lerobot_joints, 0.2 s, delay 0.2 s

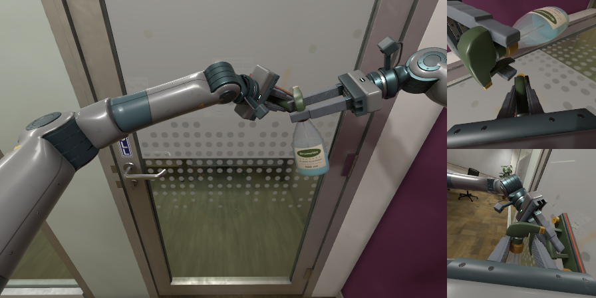R joints 99 58 -77 96 -42 56 -52, 640 -182 520, 22 89 -40, 97 -17 16, 52. L joints 96 14 -77 90 -120 43 -67, 748 -189 506, 58 -74 -35, -1 42 -91, 24. Torso joints 695. Base. Head 0 30. Camera 145 -2 695, 87 0 -50, 0 -100 0
{"right_j1.pos": 99.3, "right_j2.pos": 58.4, "right_j3.pos": -77.2, "right_j4.pos": 96.5, "right_j5.pos": -41.7, "right_j6.pos": 55.9, "right_j7.pos": -52.1, "right_grip.pos": 40, "left_j1.pos": 95.8, "left_j2.pos": 14.0, "left_j3.pos": -76.6, "left_j4.pos": 89.8, "left_j5.pos": -120.4, "left_j6.pos": 43.0, "left_j7.pos": -67.4, "left_grip.pos": 19, "t1.pos": 694.5, "forward.pos": 0.0, "left.pos": 0.0, "turn_left.pos": 0.0, "pan.pos": 0.0, "tilt.pos": 29.9}

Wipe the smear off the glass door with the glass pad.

{"right_j1.pos": 99.4, "right_j2.pos": 58.3, "right_j3.pos": -77.3, "right_j4.pos": 96.3, "right_j5.pos": -41.9, "right_j6.pos": 56.1, "right_j7.pos": -52.1, "right_grip.pos": 38, "left_j1.pos": 105.9, "left_j2.pos": 4.5, "left_j3.pos": -73.3, "left_j4.pos": 73.8, "left_j5.pos": -107.8, "left_j6.pos": 46.6, "left_j7.pos": -76.5, "left_grip.pos": 0, "t1.pos": 694.8, "forward.pos": 0.0, "left.pos": 0.0, "turn_left.pos": 0.0, "pan.pos": -0.1, "tilt.pos": 29.9}
